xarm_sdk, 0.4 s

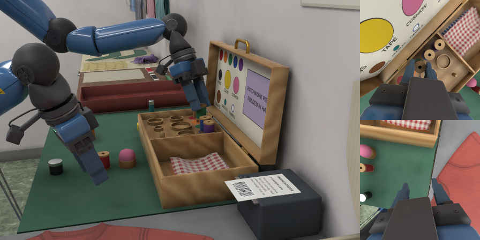R 413 -333 853, 32 12 -94, 34 -94 0, 60. L 699 -25 873, 24 -34 -91, -82 -57 0, 29. Base. Camera 453 -1056 1177, 17 94 -31, 98 -19 -3
right.set_servo_cartesian([413.3, -332.7, 853.0, -179.9, -20.1, 19.9])
right.set_gripper_position(545)
left.set_servo_cartesian([699.0, -25.1, 872.6, -180.0, -24.4, -54.9])
left.set_gripper_position(262)
base.move(0.0, 0.0, 0.0)

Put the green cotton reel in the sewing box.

left.set_servo_cartesian([698.7, -25.1, 857.7, -180.0, -24.3, -54.9])
left.set_gripper_position(0)
base.move(0.2, 0.0, 0.0)
